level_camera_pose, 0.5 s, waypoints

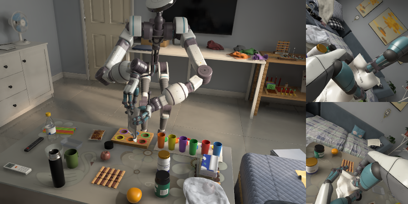R -112 622 1321, 4 100 -4, -53 -1 -85, 10, tips 21 42 153, 30 71 155, 6 74 154. L -114 688 1307, -89 7 -44, -45 0 90, 101, tips 21 1 154, 29 -119 155, 6 -122 154. Camera 967, 1 41 91, 100 -3 0
R472655580504600496447499415010t500500500i500500500m500500500 L471672577411507456455500590101t500500500i500500500m500500500

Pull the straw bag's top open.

R472655580504600496447499415021t500495500i500507499m500504500 L471672577411507456455500590091t500496499i500505499m500509500
